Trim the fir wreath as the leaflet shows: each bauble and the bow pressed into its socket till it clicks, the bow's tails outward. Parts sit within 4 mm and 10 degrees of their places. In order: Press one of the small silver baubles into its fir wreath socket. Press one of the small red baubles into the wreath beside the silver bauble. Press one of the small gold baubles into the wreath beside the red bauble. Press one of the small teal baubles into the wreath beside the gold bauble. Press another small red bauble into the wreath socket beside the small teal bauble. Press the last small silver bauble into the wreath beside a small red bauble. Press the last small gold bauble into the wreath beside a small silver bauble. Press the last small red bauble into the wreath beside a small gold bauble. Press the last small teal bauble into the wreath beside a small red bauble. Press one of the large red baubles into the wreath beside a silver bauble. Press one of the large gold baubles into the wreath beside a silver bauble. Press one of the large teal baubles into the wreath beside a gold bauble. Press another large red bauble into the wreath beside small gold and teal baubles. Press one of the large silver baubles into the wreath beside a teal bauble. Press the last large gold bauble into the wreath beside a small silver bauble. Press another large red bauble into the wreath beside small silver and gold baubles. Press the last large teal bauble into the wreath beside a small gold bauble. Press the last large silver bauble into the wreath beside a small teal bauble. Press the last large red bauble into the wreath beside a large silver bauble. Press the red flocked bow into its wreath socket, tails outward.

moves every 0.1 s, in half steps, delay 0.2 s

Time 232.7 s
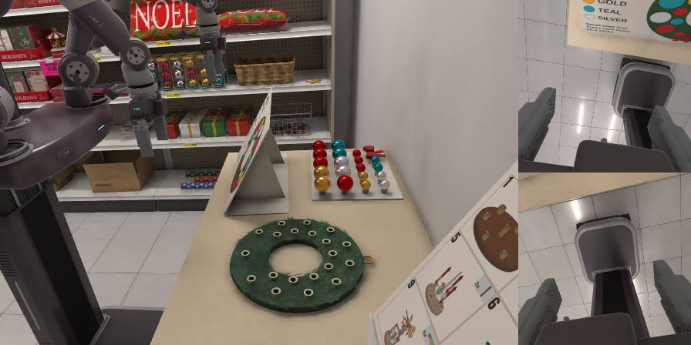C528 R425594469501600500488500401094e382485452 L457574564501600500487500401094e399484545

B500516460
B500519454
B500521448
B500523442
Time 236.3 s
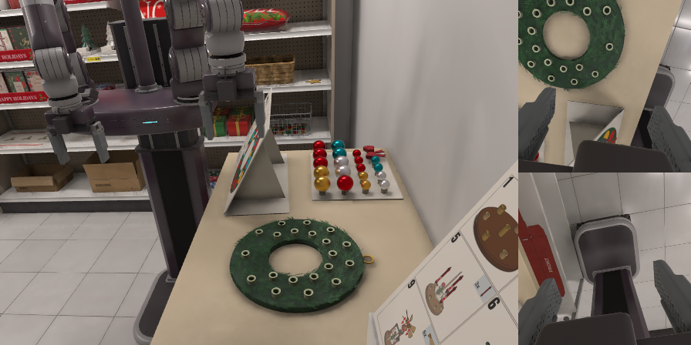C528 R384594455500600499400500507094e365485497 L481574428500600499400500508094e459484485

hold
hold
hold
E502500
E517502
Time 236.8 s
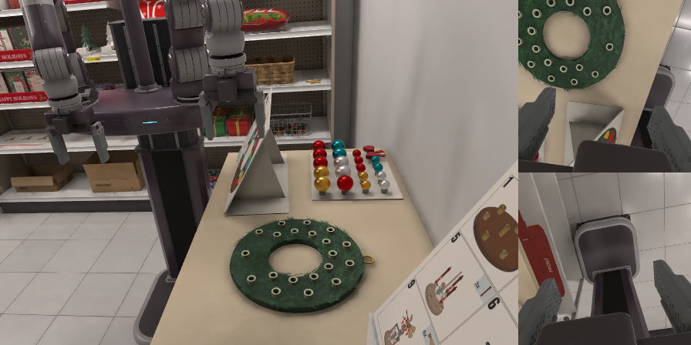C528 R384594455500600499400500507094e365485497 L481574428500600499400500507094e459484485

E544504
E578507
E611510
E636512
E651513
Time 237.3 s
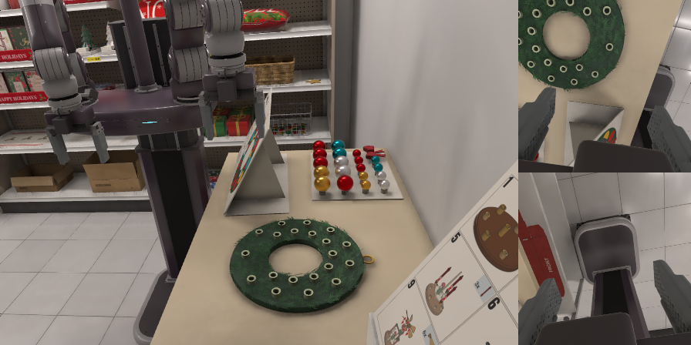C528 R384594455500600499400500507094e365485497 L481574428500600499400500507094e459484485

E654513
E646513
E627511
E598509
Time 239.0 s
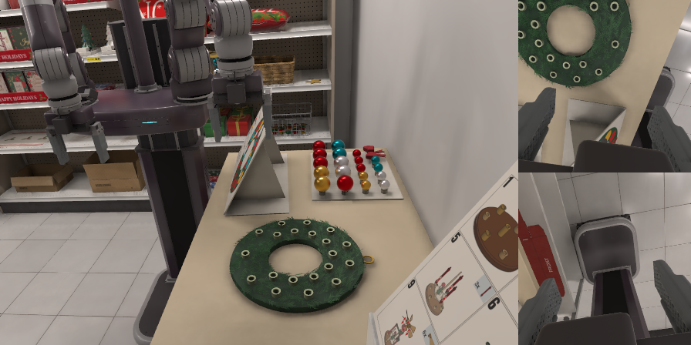C528 R384594455500600499400500507094e365485497 L488578433500600500400500500094e463485487

L575542565499470498500
L575544565499468498500
L575542565499466496500
L575542565500464496460
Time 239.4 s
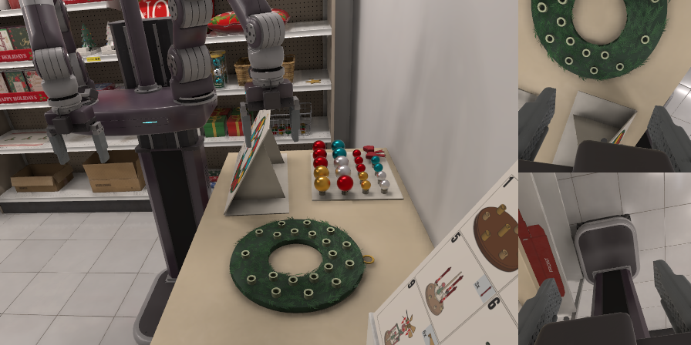C528 R384594455500600499400500507094e365485497 L503587446500600498402500479094e472487489

L577542564501462497460
L577542564499462498460
L577542564499462496482
L575540565499464496500
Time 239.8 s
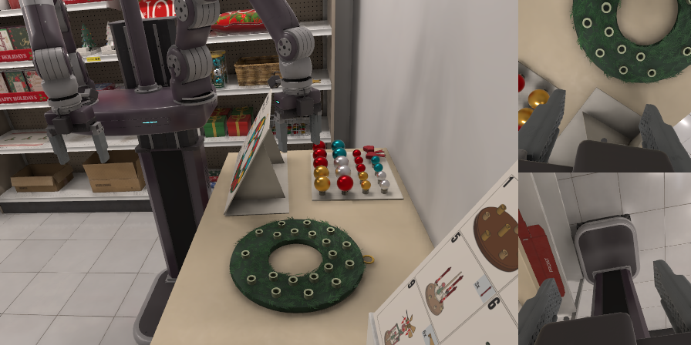C528 R384594455500600499400500507094e365485497 L522598460501600498413500451052e483492492

L575540565500462496500
L577540564500462496500
L577542564499462496500
L577542564499462498500
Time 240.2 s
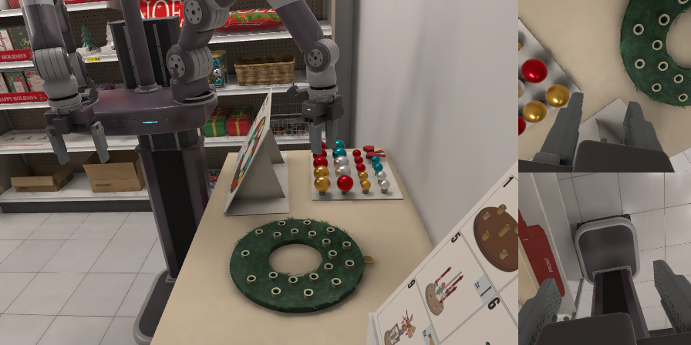C528 R384594455500600499400500507094e365485497 L536606471503600498426500432043e494499497

L577540564499464498500
L577540564500464496500
L578540566500466496500
L580540565500466496500
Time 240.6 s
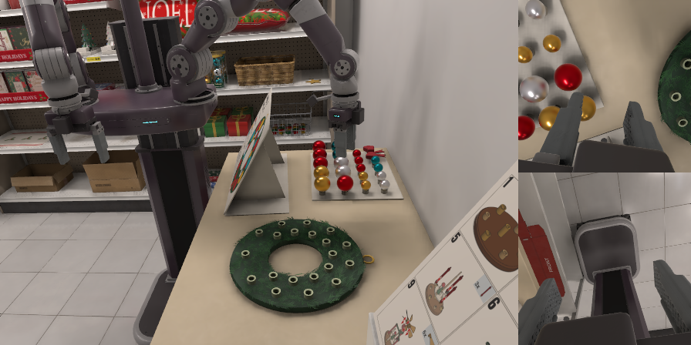C528 R384594455500600499400500507094e365485497 L552615485504600497447500415043e506509503

L580538565499468496500
L579538563499470496500
L573534559500472496500
L564530552501476497500
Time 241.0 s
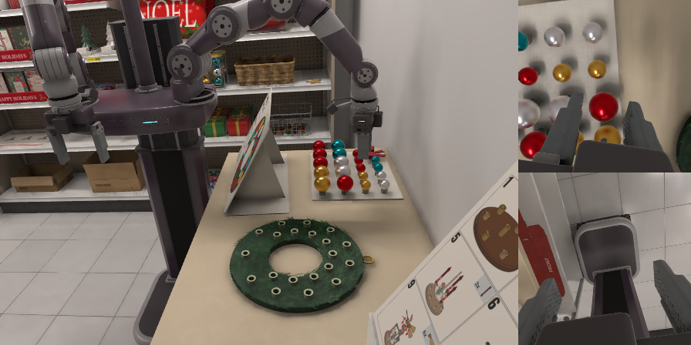C528 R384594455500600499400500507094e365485497 L569624498505600498468500405043e516522510

L548522539501484497500
L533514528501490497500
L516504513
L506498504499498498500
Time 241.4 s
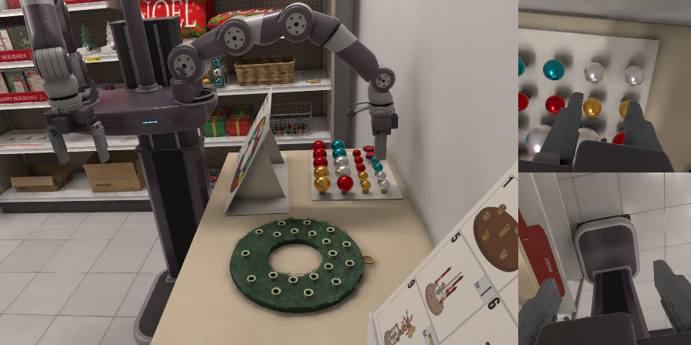C528 R385594455500600499400500507094e365485497 L581630508506600499482500402043e521534515

hold
L498498501
hold
hold
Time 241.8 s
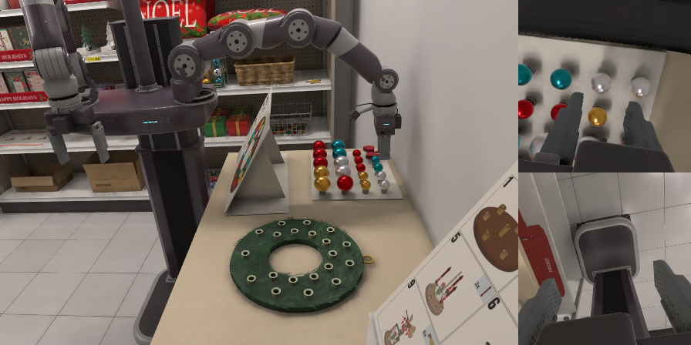C528 R384594455500600499400500507094e365485497 L583630509507600499484500401043e521535516

L496496501
hold
hold
hold
L498514501
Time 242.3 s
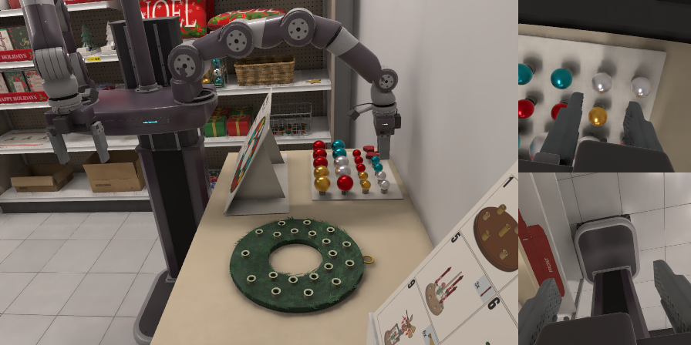C528 R384594455500600499400500507094e365485497 L582630509507600499484500401043e521535516

L498534501
L499558503
L502570506
L501570504
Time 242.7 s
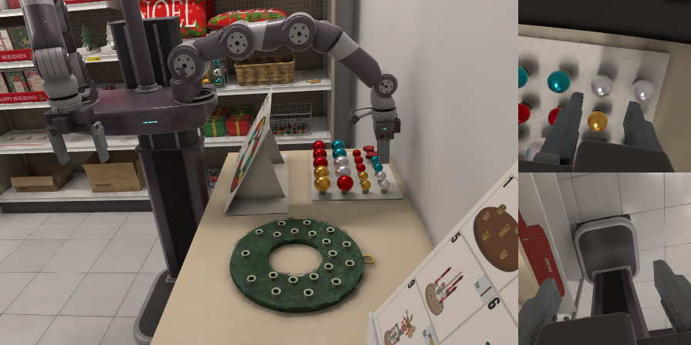C528 R384594455500600499400500507094e365485497 L583639509506600499484500401043e522540516

L499558503
L496542501
L498524501
L498510501
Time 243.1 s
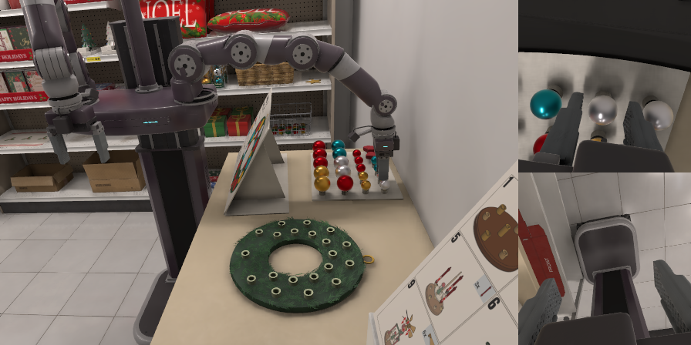C528 R384594455500600499400500507094e365485497 L583649509506600499484500401043e523552516

hold
hold
L498498501499500498460
L498498501499500498460
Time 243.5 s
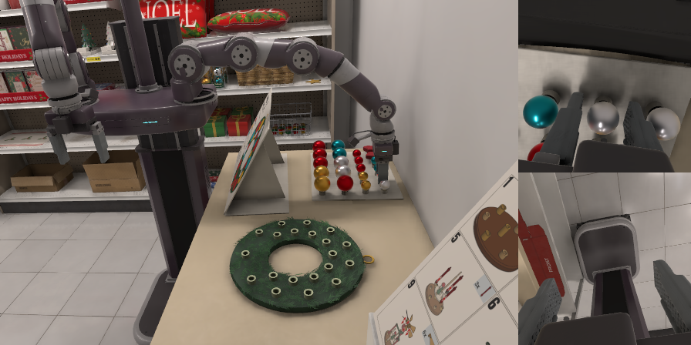C528 R384594455500600499400500507094e365485497 L583651509507600499484500401043e523553516

L498496501500500500471
hold
hold
hold
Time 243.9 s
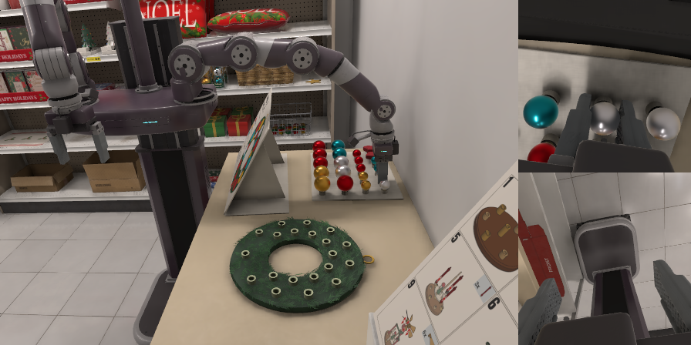C528 R384594455500600499400500507094e365485497 L583651509507600499484500401028e523553516

L496482500
L495462498
L487438488500504500500
L475426475500508500500
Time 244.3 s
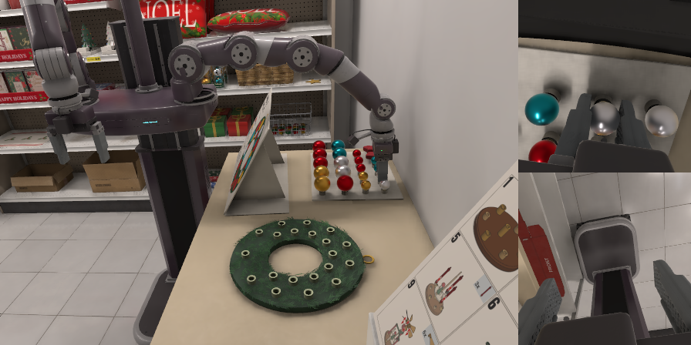C528 R385594455500600499400500507094e365485497 L583648509507600499484500401028e523549516

L456430453500514500500
L439440434501520502500
L428458421501524502500
L424472416501526502500
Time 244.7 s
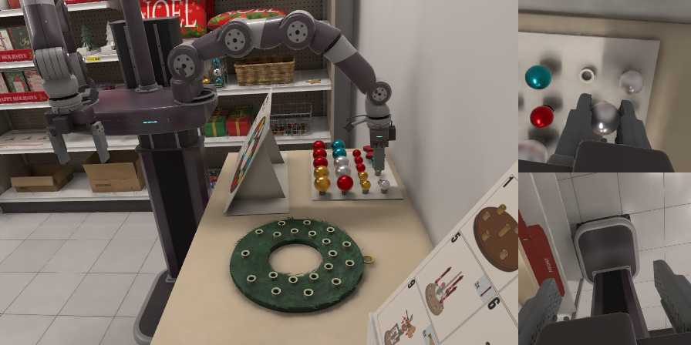C528 R384594455500600499400500507094e365485497 L575634500508600498475501403028e519531510

L421482415499526503500
L421488415499526503500
L420492413499528503500
L420496413501528502500
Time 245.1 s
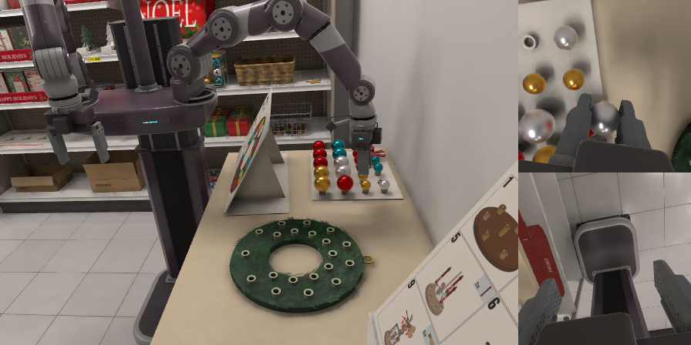C528 R384594455500600499400500507094e365485497 L560630482507600497458501409028e511521500

L422498412500526500500
L420500413498526501500
L423498414498526501500
L421498415499526503500
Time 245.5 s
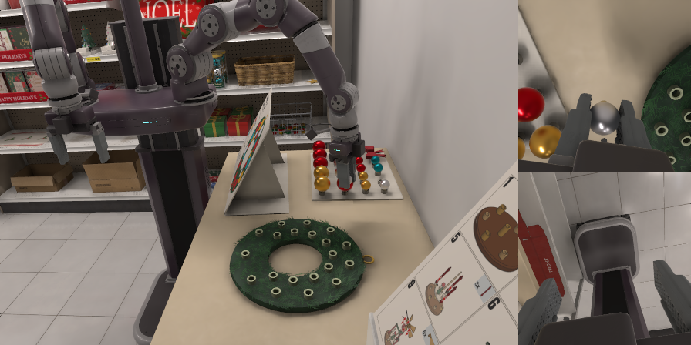C528 R384594455500600499400500507094e365485497 L542630462507600496439501421028e503517488

L423496414499528503500
L421498415498528501500
L421498415498526501500
L420500413498526501500
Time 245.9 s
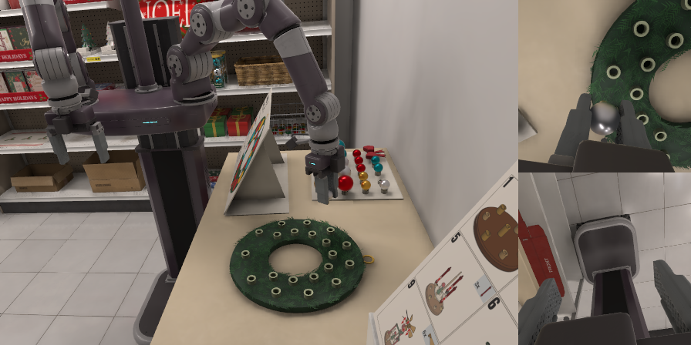C528 R384594455500600499400500507094e365485497 L528630446506600495427501432028e494516477

L422500412499528503500
L423500414498528501500
L422500412498526501500
L423504414500526500500
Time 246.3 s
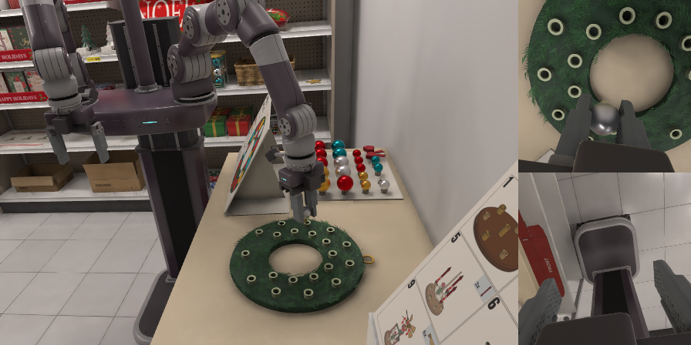C528 R384594455500600499400500507094e365485497 L510630426504600494414501449028e484518467

L429506423500524500500
L439510434498520501500
L456516455498514501500
L475518475498508501500
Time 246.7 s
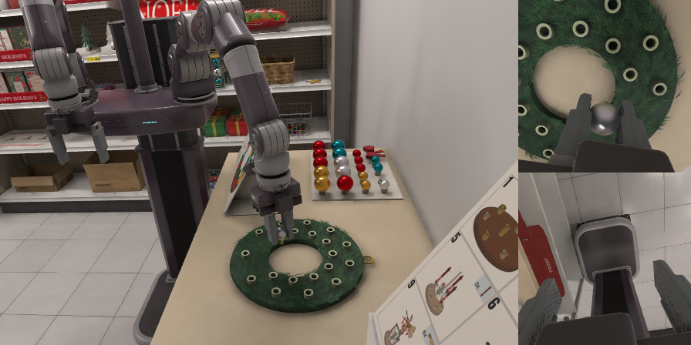C528 R384594455500600499400500507094e365485497 L498631412504600494408501461028e475523458

L489510489498504501500
hold
L498498501
hold
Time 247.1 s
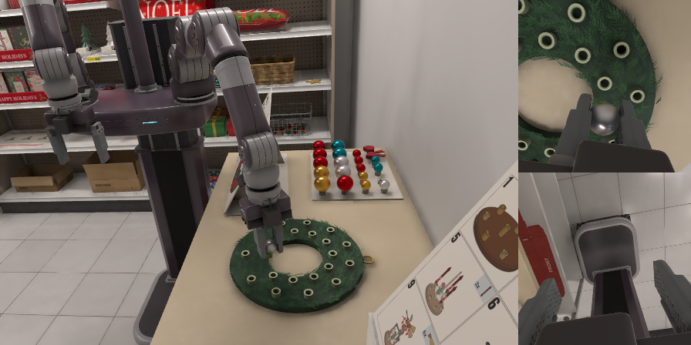C528 R384594455500600499400500507094e365485497 L495634408503600493406500465028e474527456

hold
hold
hold
L500496504
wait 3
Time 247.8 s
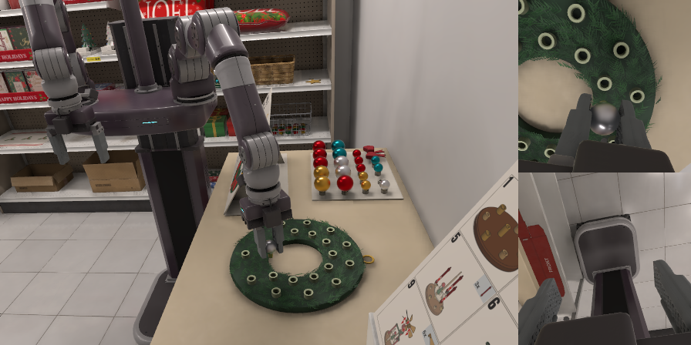C528 R384594455500600499400500507094e365485497 L495634408503600493406500465028e474526456

L499514498
L499532496
L500540496
L500538496
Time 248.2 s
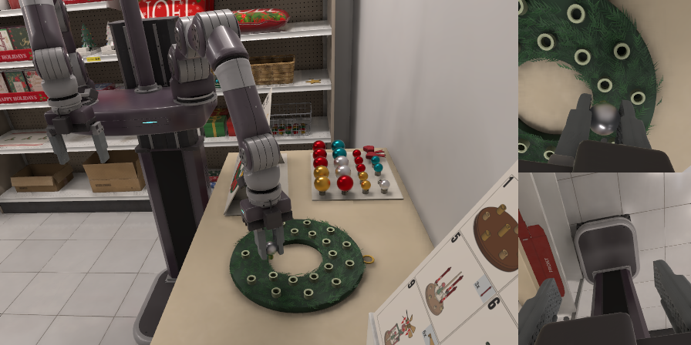C528 R384594455500600499400500507094e365485497 L495639407503600494406500465028e474530455

L499532498
L498526501
L499520503
L499516503
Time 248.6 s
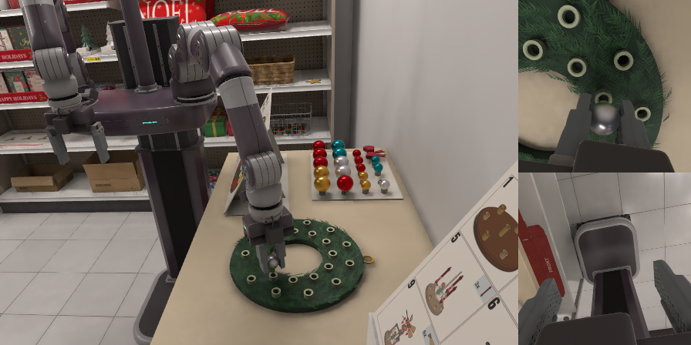C528 R384594455500600499400500507094e365485497 L495645407503600494406500465028e475536453

L499516503
L498512501
L498506501
hold
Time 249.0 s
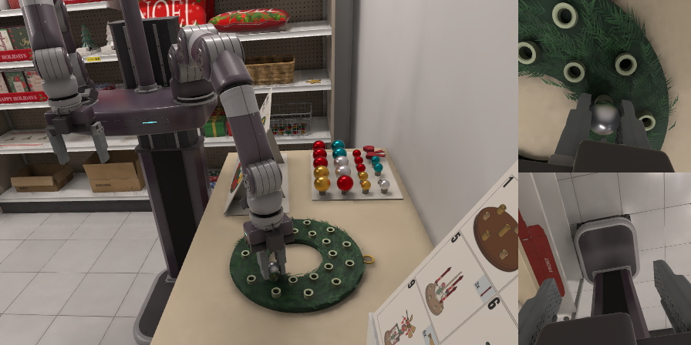C528 R384594455500600499400500507094e365485497 L495649407503600493406500465028e475539453

L499502503
hold
L499502503500500500514
L499500503500500500512
hold
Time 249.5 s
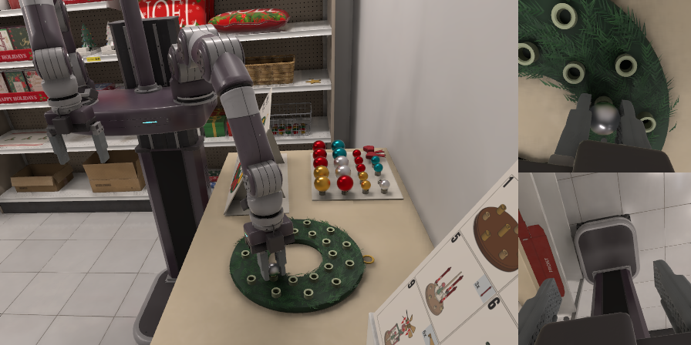C528 R384594455500600499400500507094e365485497 L495649407503600493406500465033e475540453

hold
hold
hold
hold
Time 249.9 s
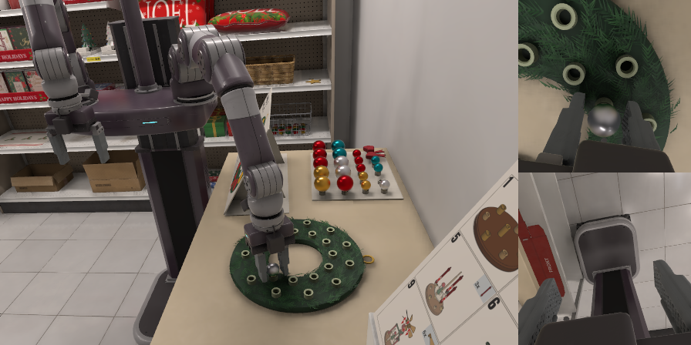C528 R384594455500600499400500507094e365485497 L495649407502600493406500465040e475540453

hold
L499480503
L501460508
L512444525500492500500
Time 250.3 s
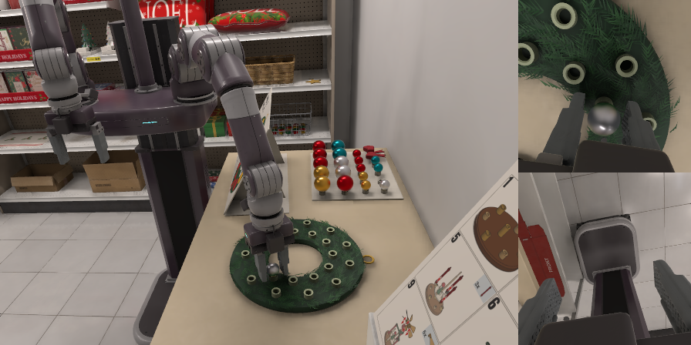C528 R384594455500600499400500507094e365485497 L495647407503600493406500465040e475539453

L525442548500484500500
L543450571500478500500
Re501502497 L554462588500474500500e540442540
L557476596500470500500
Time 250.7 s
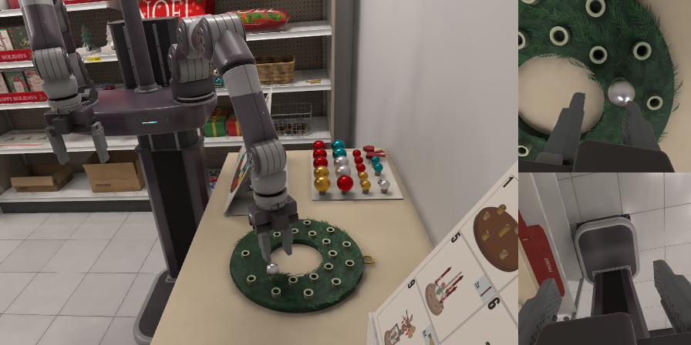C528 R384594455500600499400500507094e365485497 L501637415503600493410500456040e478526459

L559484599503468501500
L561490599503470501500
L561494599502470499504
L559496601502468499500
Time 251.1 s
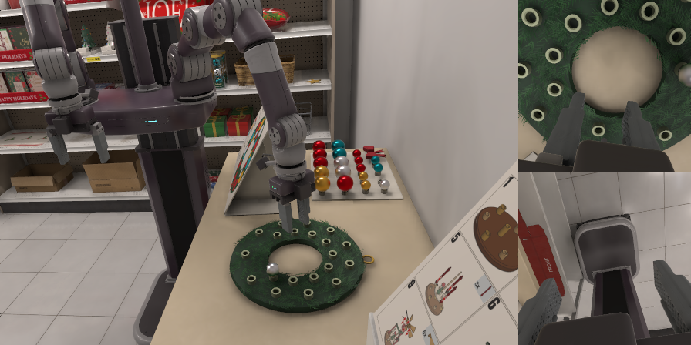C528 R384594455500600499400500507094e365485497 L515634437504600494423499436041e488518468

L559498601502468499500
L561498601502468499500
L561500601502470499500
L561500601502470499500
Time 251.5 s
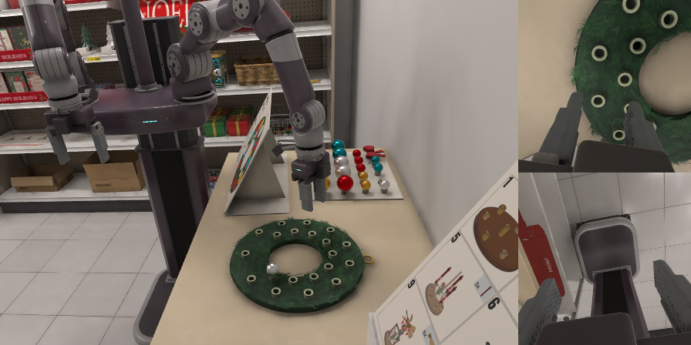C528 R384594455500600499400500507094e365485497 L528633458505600495440499420044e497516480

L559498599502468499500
L559498601500468500500
L561498601499470498500
L563498600501470497500
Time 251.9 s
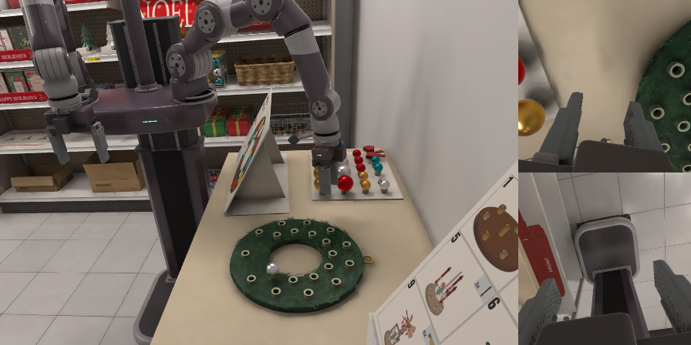C528 R384594455500600499400500507094e365485497 L539634476505600496456499410044e505516493

L561500601502468499500
L559500599502468499500
L561500601502468499500
L561502599502468499500
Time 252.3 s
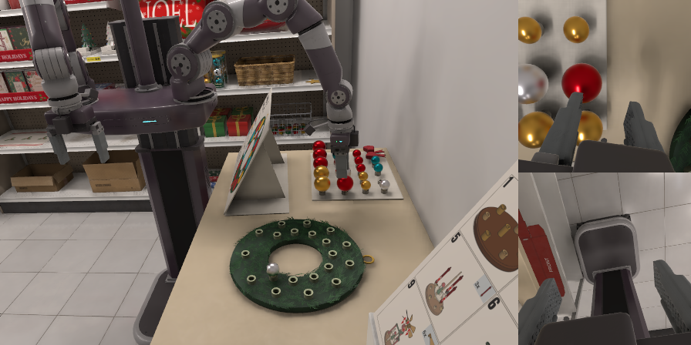C528 R384594455500600499400500507094e365485497 L554634499506600497480499402044e512518507

L561504599502468499500
L558506591502472499500
L550508583501474497500
L537512561501482497500
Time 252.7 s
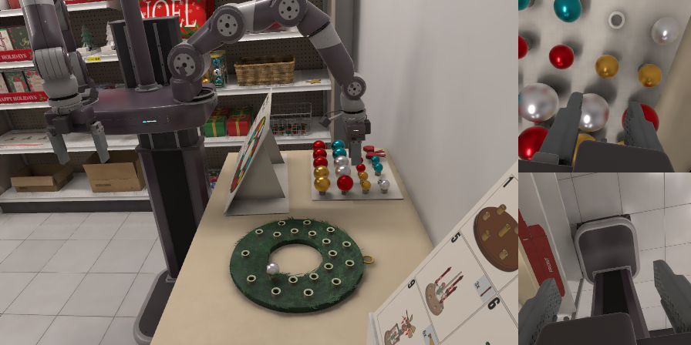C528 R384594455500600499400500507094e365485497 L566635518506600499501499400044e517524519

L522514541502488499500
L510508520502494499500
L503502507
hold
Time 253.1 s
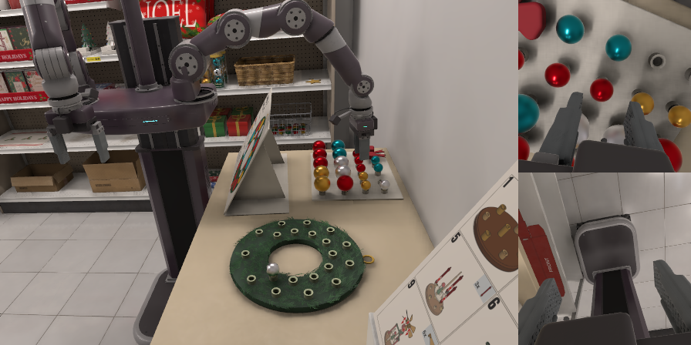C528 R384594455500600499400500507094e365485497 L571637525506600500509499400044e519529525

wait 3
L497498499
hold
L497498499
hold
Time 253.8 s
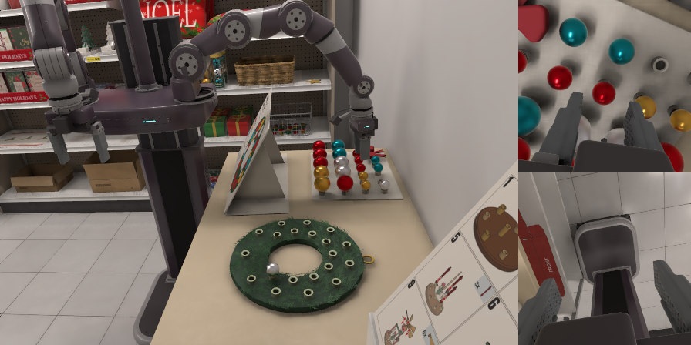C528 R384594455500600499400500507094e365485497 L571637525507600500509500400044e519529525

hold
L498516501
L498536501
L498552501
L498556501
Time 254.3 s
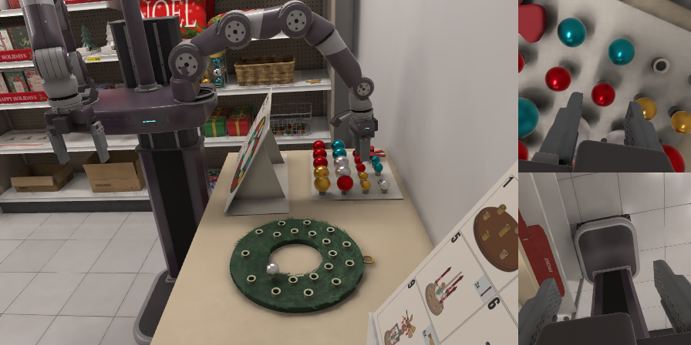C528 R384594455500600499400500507094e365485497 L571642525506600500509500400044e520533524

L498544501
L498528501499500498500
L498510501
hold
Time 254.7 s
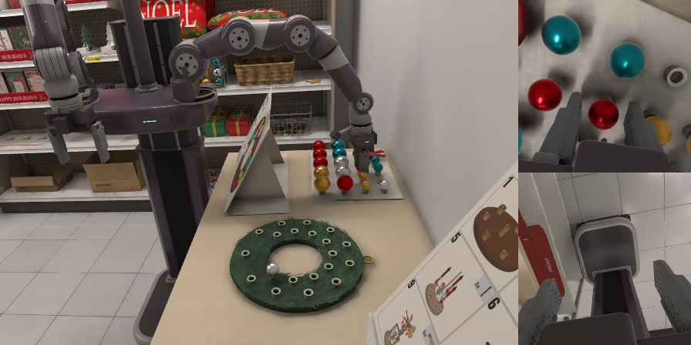C528 R385594455500600499400500507094e365485497 L571651525507600500509499400044e521541525

hold
L498498501500500500460
L498498501500500500460
L498498501500500500471
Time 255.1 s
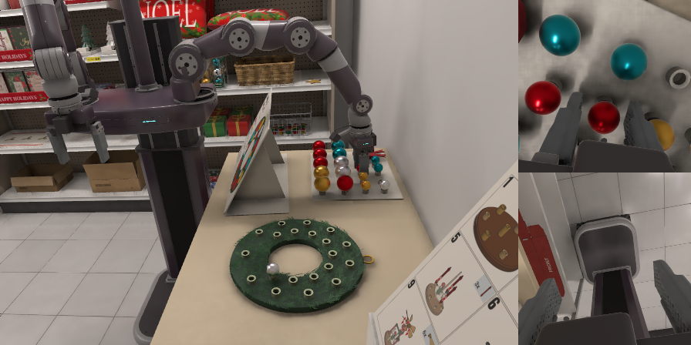C528 R384594455500600499400500507094e365485497 L571651525507600500509499400029e521541525

hold
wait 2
L497482499
L497464497
L493444488500504500500
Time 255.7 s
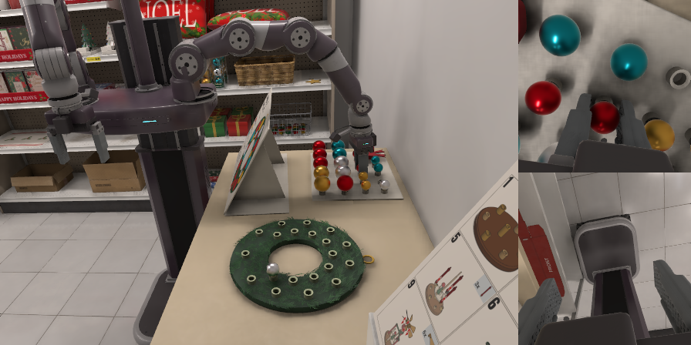C528 R384594455500600499400500507094e365485497 L571650525507600500509499400028e521540525

L483434472500508500500
L470436447500514500500
L459446424501518502500
L452460411499522503500
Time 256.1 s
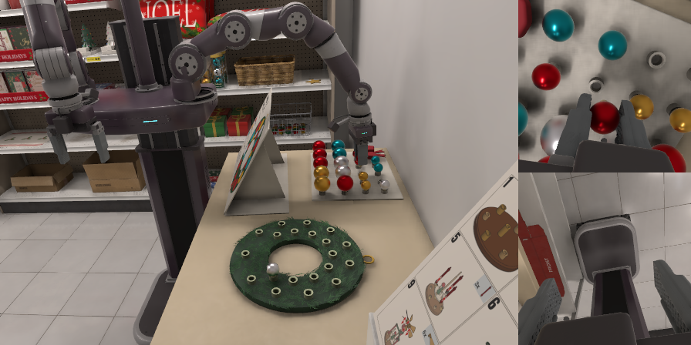C528 R384594455500600499400500507094e365485497 L568638519508600500504499400028e518528521

L447474405499526503500
L447484403498526501500
L447490403498526501500
L447492403498526501500
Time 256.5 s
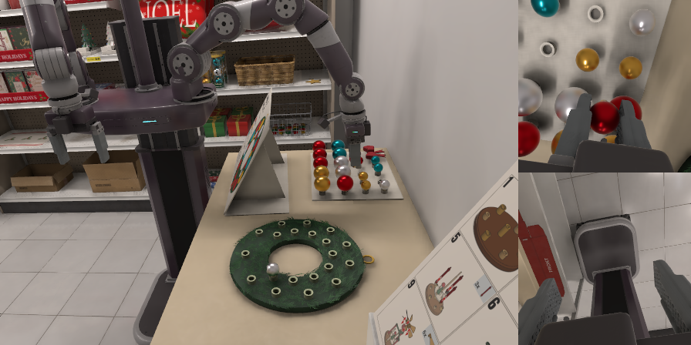C528 R384594455500600499400500507094e365485497 L558632500507600499487500401028e513519509

L445496404499526503500
L446498401501526502500
L446500401500526500500
L447498403498526501500
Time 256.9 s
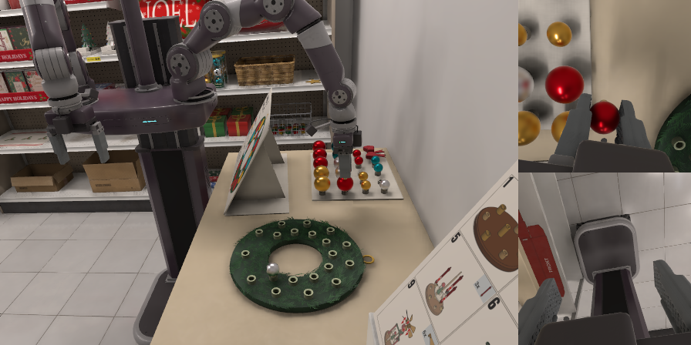C528 R384594455500600499400500507094e365485497 L546631477507600498467500406028e507517496

L447498403498526501500
L447498403498526501500
L446498401498526501500
L445498404498526501500
